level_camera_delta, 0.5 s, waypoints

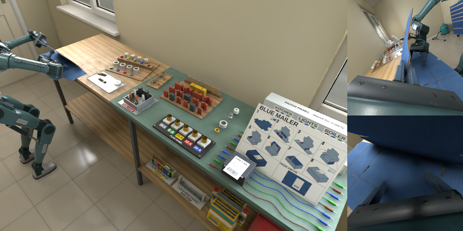R -884 972 1644, 9 64 77, 99 0 -12, 105. L -1008 860 1779, 72 3 -69, -54 66 -53, 8. Base. Camera 1810, 1 67 74, 100 -1 0

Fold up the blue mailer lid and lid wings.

R500512498497501502500 L490514489511501490501 B500500500
